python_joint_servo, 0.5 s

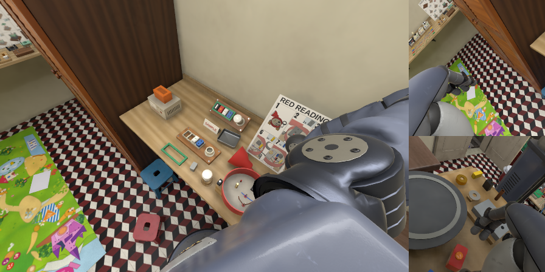R joints 49 102 -114 124 -84 56 61, 53 -405 70, -16 -13 -98, -64 77 0, 49, tips 15 15 124, 23 79 125, 6 79 125, -10 40 66, -21 39 60. L joints 113 51 -75 117 85 -98 64, 472 186 515, 0 0 -100, -100 0 0, 96, tips 15 12 123, 21 -106 124, 4 -106 125, -13 -107 122, -28 -104 102. Torso joints 792. Base. Head -36 54. Camera 109 -43 694, 48 -35 -80, -59 -81 0
right.servo_j([0.855, 1.778, -1.984, 2.156, -1.467, 0.980, 1.067])
right.gripper.move(0.049)
right.move_thumb(0.015, 0.015, 0.124)
right.move_index(0.023, 0.079, 0.125)
right.move_middle(0.006, 0.079, 0.125)
right.move_ring(-0.010, 0.040, 0.066)
right.move_little(-0.021, 0.039, 0.060)
left.servo_j([1.980, 0.888, -1.301, 2.038, 1.476, -1.713, 1.124])
left.gripper.move(0.096)
left.move_thumb(0.015, 0.012, 0.123)
left.move_index(0.021, -0.106, 0.124)
left.move_middle(0.004, -0.106, 0.125)
left.move_ring(-0.013, -0.107, 0.122)
left.move_little(-0.028, -0.104, 0.102)
torso.move(0.792)
base.move(0.000, 0.000, 0.000)
head.move(-0.633, 0.936)

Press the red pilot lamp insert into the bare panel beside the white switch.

right.servo_j([0.806, 1.662, -2.046, 2.044, -1.462, 0.860, 1.036])
right.gripper.move(0.036)
right.move_thumb(0.015, 0.022, 0.124)
right.move_index(0.023, 0.072, 0.125)
right.move_middle(0.006, 0.073, 0.125)
right.move_ring(-0.010, 0.040, 0.067)
base.move(0.000, 0.000, 0.001)
